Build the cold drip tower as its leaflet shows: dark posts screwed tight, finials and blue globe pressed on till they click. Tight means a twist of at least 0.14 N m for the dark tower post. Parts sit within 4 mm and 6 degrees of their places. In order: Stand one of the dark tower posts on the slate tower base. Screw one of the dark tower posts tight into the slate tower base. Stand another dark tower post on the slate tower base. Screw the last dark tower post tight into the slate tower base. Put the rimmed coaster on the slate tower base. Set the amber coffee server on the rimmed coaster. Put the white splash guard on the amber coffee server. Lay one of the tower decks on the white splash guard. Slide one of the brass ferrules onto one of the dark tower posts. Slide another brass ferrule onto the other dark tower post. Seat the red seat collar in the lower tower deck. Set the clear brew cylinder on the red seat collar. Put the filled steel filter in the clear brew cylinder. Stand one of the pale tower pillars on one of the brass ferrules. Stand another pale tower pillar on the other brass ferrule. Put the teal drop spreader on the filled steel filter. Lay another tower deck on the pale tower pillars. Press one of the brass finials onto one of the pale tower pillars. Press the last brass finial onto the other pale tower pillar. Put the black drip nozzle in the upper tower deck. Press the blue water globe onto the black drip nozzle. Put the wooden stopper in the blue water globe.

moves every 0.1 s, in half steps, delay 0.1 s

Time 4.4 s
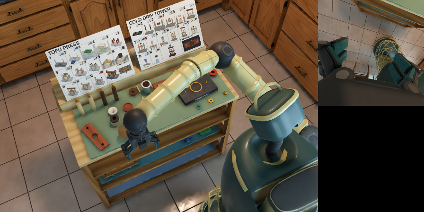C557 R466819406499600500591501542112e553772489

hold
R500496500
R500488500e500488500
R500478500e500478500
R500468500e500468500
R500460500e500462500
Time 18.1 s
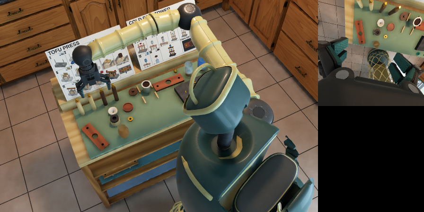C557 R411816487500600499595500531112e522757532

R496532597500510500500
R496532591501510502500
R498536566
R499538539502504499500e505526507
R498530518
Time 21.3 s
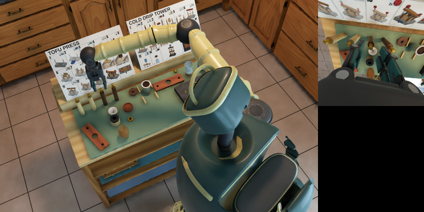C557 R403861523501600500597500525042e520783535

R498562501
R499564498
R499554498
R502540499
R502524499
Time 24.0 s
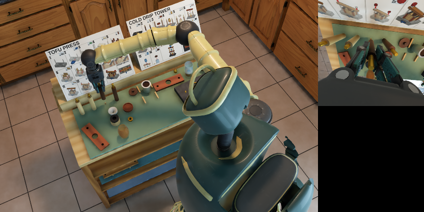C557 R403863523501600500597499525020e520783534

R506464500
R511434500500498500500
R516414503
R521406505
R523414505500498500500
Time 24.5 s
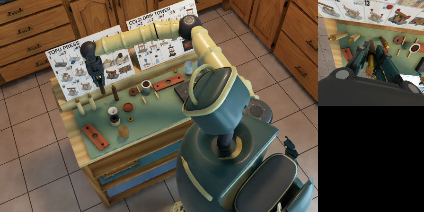C557 R406845524500600500597500526020e525774536

R522436503
R525458504499498498500
R536480506499496498500e536494512
R546492509500496500500e547504517
R552500509500496500500
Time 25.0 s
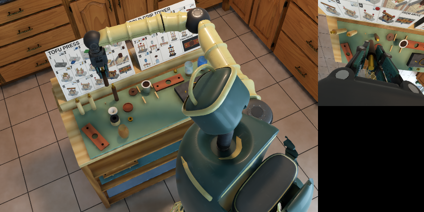C557 R415835525500600500596500528020e535769539

R555502510500494500500
R566504512499492498500
R579506514499494498500
R586508516498494501500
R591508516498492501500
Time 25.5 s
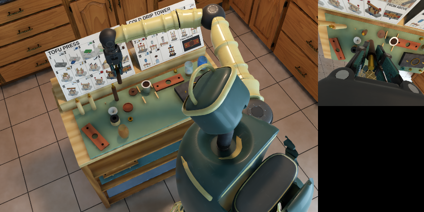C557 R435837529500600500594500534020e554769544

R595510517499490498500
R600512517499492498500e596512508
R602512519499492498500e599518505
R602512519499490498500
R600514519499490498500
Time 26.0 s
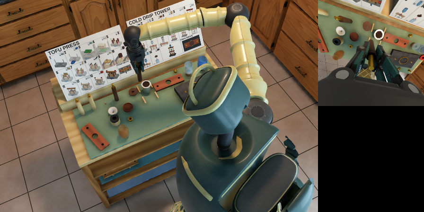C557 R463840535500600500590500543020e582772547

R602514519499492498500
R602514517500492500500
R602512517500492500500
R602512519499490498500
R600512519499490498500e601522472
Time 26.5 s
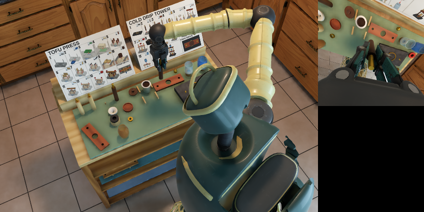C557 R489844540499600500587501549020e606775544

R600514519499492498500
R602514517499492498500
R602514517500490500500
R600512517500492500500
R600512517499492498500
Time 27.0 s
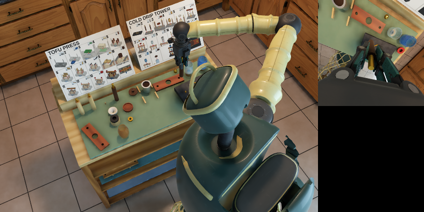C557 R520848546499600500582501557020e639780531

R598512518501492497500
R588516515502492499500
R577518513500492500500
R559518511499494498500
R543518508
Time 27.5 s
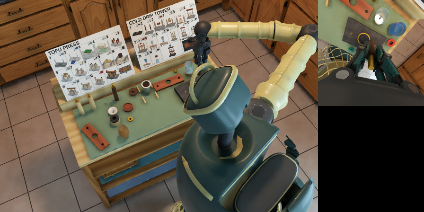C557 R543853551500600500577500563020e658785519

R532514506500498500500
R525510504500498500500
R513508502
R502508499
hold
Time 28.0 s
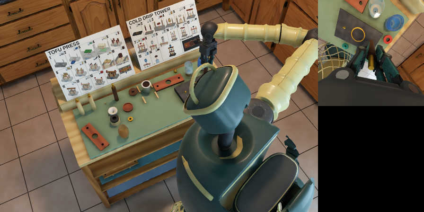C557 R549856552500600499577500564020e662786515

hold
R499498498
hold
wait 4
R497498499
hold
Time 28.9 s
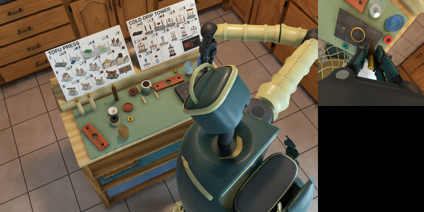C557 R548857552500600500577500564020e662786515

hold
R499498498
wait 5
R504508494
R507518489
R510530486501500497500
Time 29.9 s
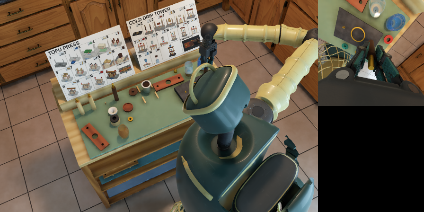C557 R549859551500600500577500564020e663786515

R508536487
R504534492
R501528497
R499520498
R499512498
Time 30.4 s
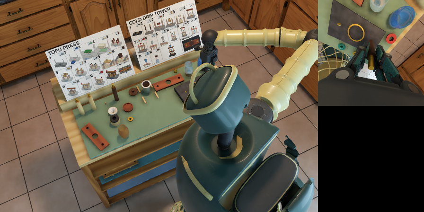C557 R550867549501600500577499564020e662787515

R499510498
R499510498
R499512498
R499512498
hold
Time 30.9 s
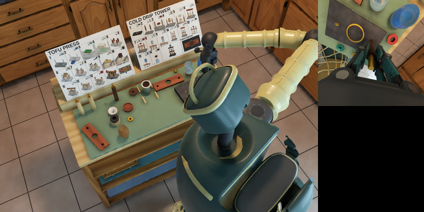C557 R550870549501600500577499564020e662787515

R501506497
hold
hold
R502506499499526498500
R502506499499556498500
R501506497499580498500
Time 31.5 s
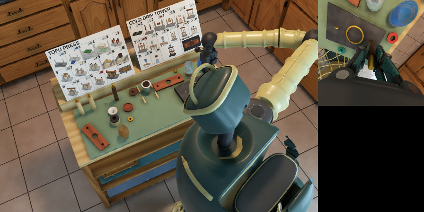C557 R550870549501600500588499547020e662787515

R501506497499594498500
R502506499499600498500
R501506497499602498500
R501506497499602498500
R501506497499602498500
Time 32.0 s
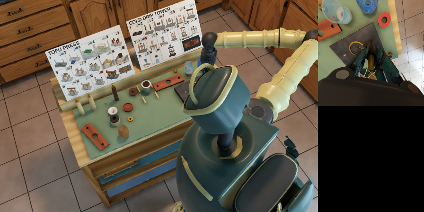C557 R550870549500600499594499466020e662787515

R501506497499602498500
R501506497497604499500
R501506497497602499500
R501506497497602499500
R501506497497600499500
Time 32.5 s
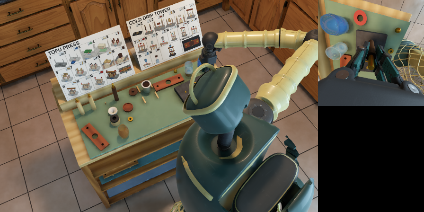C557 R550870549499600499515500401020e663787515

R501506497497602499500
R501506497497602499500
R501506497497604499500
R501506497497602499500
R501506497497602499500
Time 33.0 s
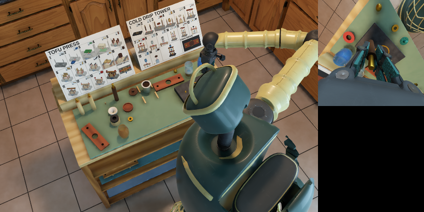C557 R550871549499600500427499432020e663787514

R501506497497602499500
R501506497499602498500
R501506497499602498500
R501506497499602498500
R501506497499602498500
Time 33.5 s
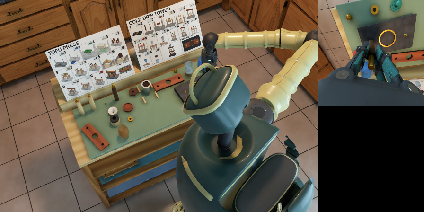C557 R550871549499600501402499521020e663787514

R501506497499602498500
R501506497499602498500
R501506497499602498500
R501506497499602498500
R501506497497590499500
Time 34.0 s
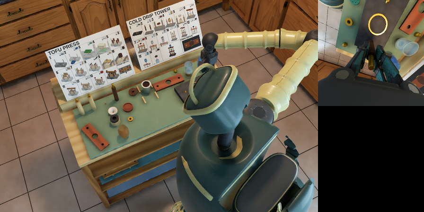C557 R550871549500600502462498592020e663787515

R501506497497572499500
R501506497499544498500
R501506497499518498500
hold
hold
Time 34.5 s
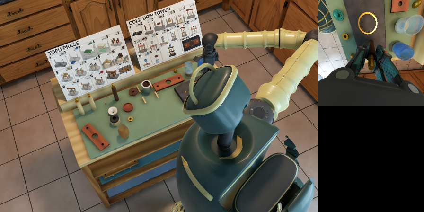C557 R550871549500600502497498600020e663787515

R501506497499500498513
hold
hold
hold
R497498499500490500500
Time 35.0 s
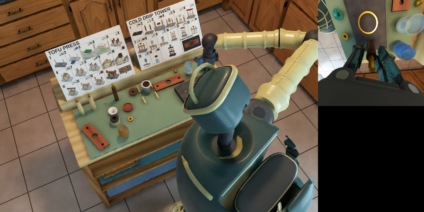C557 R551872549501600501497499600033e662787515

R498498501500466500500
R500498500500438500500
R499498498499416503500
R499500498499404503500
R499500498500400500500
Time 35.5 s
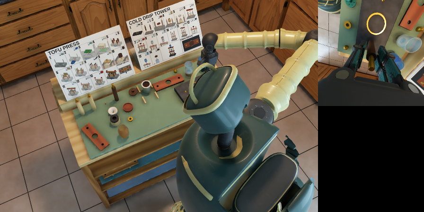C557 R551871549500600501438499579033e663787515

R499498498500400500500
R500498500501400502500
R500498500501400502500
R499498498500400500500
R497498499500400500500
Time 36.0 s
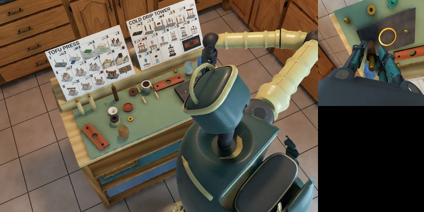C557 R551871549499600500400499494033e663787514

R497500499501398502500
R499500498501398502500
R501498497500400500500
R500498500500400500500
R498498501500400500500
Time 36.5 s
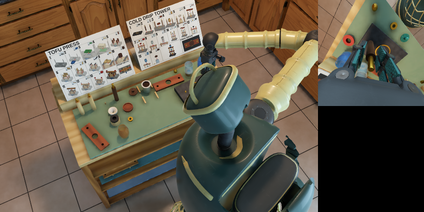C557 R551871549499600499449499414033e663787514

R499498498500398500500
R499498498500398500500
R499500498501400502500
R500500500500400500500
R500498500500400500500
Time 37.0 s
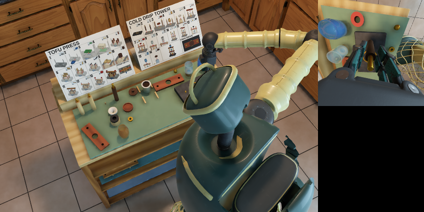C557 R551871549500600499543499410033e663787515

R497498499500400500500
R499498498500400500500
R499498498500400500500
R500498500500400500500
R500498500500398500500
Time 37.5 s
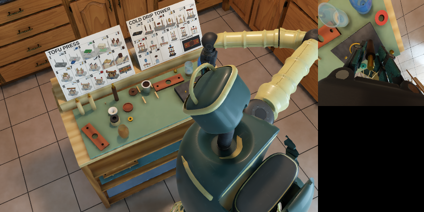C557 R551871549501600499599499484033e662787515

R499500498498400501500
R499500498498400501500
R499498498500400500500
R499498498501402502500
R499498498501416502500
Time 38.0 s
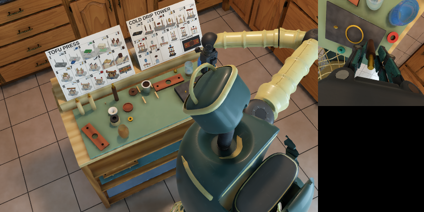C557 R551871549501600500570499572033e662787515

R499498498500434500500
R498500501500464500500
R498500501500490500500
hold
R499498498500500500476
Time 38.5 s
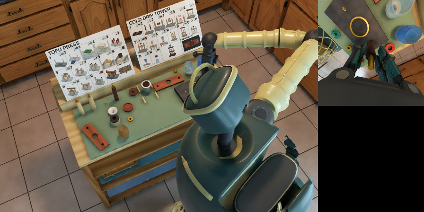C557 R551871549501600500544499590033e662787515

hold
hold
hold
R499498498502504499500
R499498498502528499500
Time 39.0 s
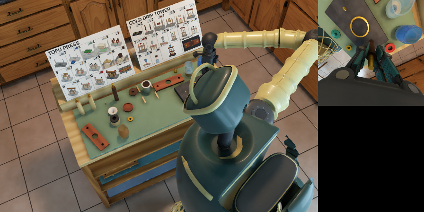C557 R551871549501600501545499589021e662787515

R500500500500554500500
R500500500500578500500
R499500498499594498500
R500500500499598498500
R500500500499598498500
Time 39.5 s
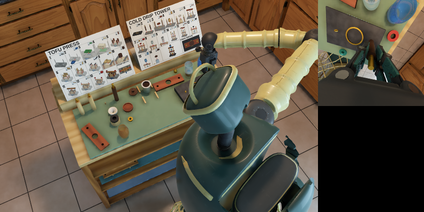C557 R550871549501600499594499534021e662787515

R502500499501600497500
R502500499501600497500
R502500499499602498500
R502500499499602498500
R501500497499600498500
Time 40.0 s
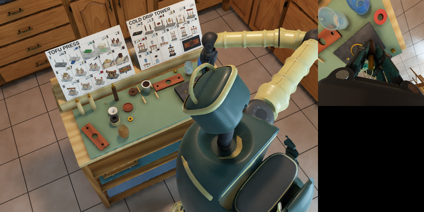C557 R550871549500600498581499442020e662787515

R501500497499600498500
R501500497499602498500
R501500497499602498500
R501500497499600496500
R501500497499598498500
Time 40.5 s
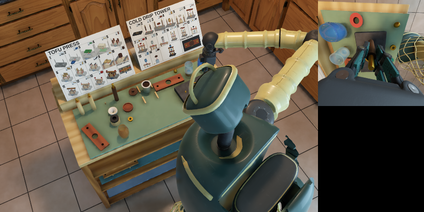C557 R550871549499600499498499400020e663787515

R501500497499600498500
R501500497499600498500
R501500497499600498500
R501500497497600499500
R501500497499602498500
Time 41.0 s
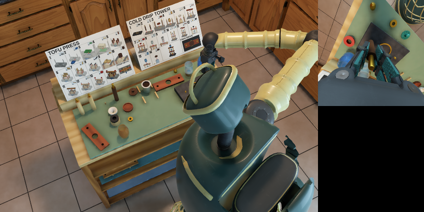C557 R550871549499600500416499445020e663788514

R501500497499600498500
R501498497500600500500
R501498497500600500500
R501500497499602498500
R501500497499602498500
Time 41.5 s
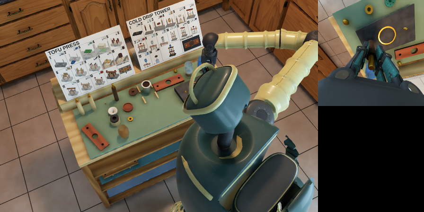C557 R550871549499600501408499539020e663788514

R501500497499600498500
R501500497499600498500
R501500497499600498500
R499500498499590498500
R499500498499574498500
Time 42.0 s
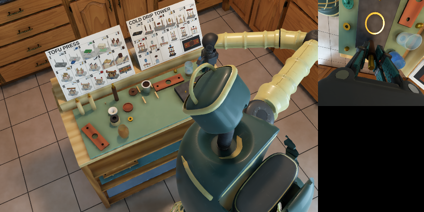C557 R550871549500600501476499597020e663787515

R501498497499546498500
R501498497499518498500
hold
hold
R499498498500498500513
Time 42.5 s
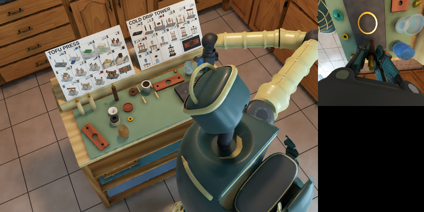C557 R550871549501600501497499600020e663787515

hold
hold
R500500500
R500500500500492500500
R499500498500468500500
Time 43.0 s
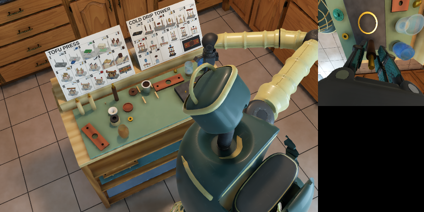C557 R551871549500600501494499600033e663787515

R499498498500442500500
R497498499500418500500
R499500498500404500500
R499500498500400500500
R499498498500400500500
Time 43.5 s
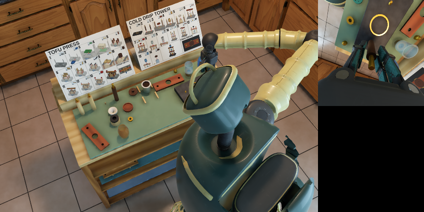C557 R550871549500600501426499567033e663788514

R500498500500398500500
R500500500501400502500
R499500498501400502500
R499498498500398500500
R497498499500400500500
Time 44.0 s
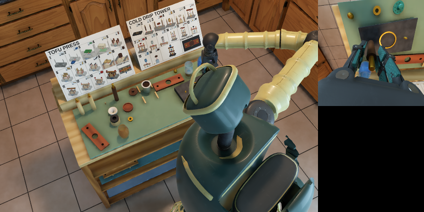C557 R551871549499600500403499476033e663788514

R497498499500400500500
R500498500500400500500
R500500500498400501500
R499500498498400501500
R499498498501400502500
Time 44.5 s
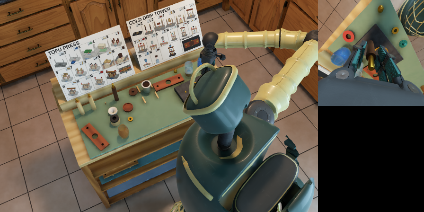C557 R550871549499600499465498406033e663788515

R499498498501400502500
R499500498500400500500
R500500500500400500500
R500500500500400500500
R499498498500398500500
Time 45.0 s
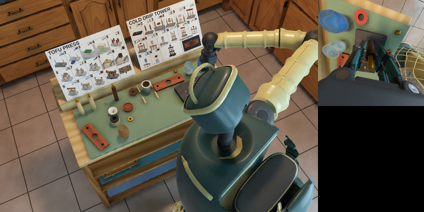C557 R551871549500600498558499418033e662787515

R499498498500400500500
R497498499500400500500
R498498501500400500500
R500498500501400502500
R499500498501400502500
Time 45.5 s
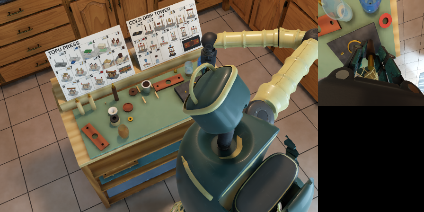C557 R551871549501600499600499502033e662787515

R499500498500400500500
R499498498500400500500
R499498498500400500500
R499500498500414500500
R500500500500432500500
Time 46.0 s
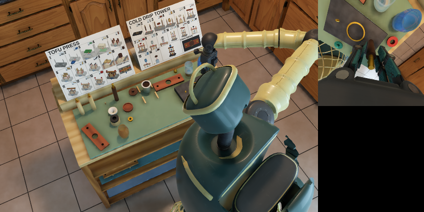C557 R551871549501600500559499581033e662787515

R500500500500460500500
R499498498
hold
R499498498500500500476
hold
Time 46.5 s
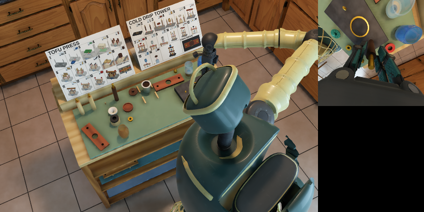C557 R551871549501600500543499590029e662787515

hold
hold
R497500499500504500500
R497500499500526500500
R499500498500552500500
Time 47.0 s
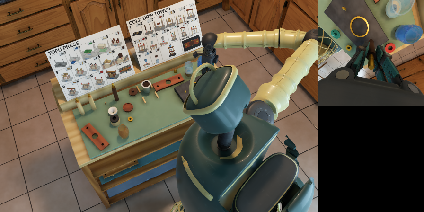C557 R551871549501600500551499586021e662787515

R500500500500574500500
R500500500499592498500
R500500500499598498500
R500500500501600497500
R500500500501600497500
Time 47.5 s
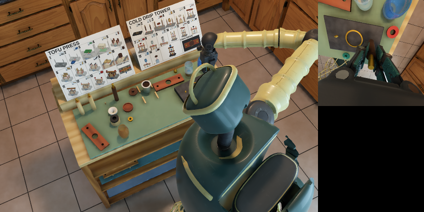C557 R550871549501600499598499519021e662787515

R500500500501602497500
R502500499501600497500
R502500499499600498500
R503500501499600496500
R502500499499602496500
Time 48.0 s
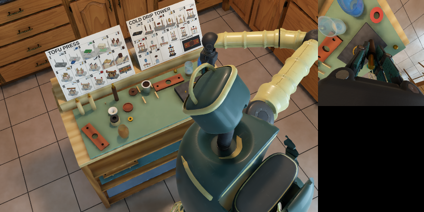C557 R550871549499600499571500429021e663787515

R502500499499600496500
R504500499499600498500
R504500499499600498500
R504500499499602496500
R503500497497602499500
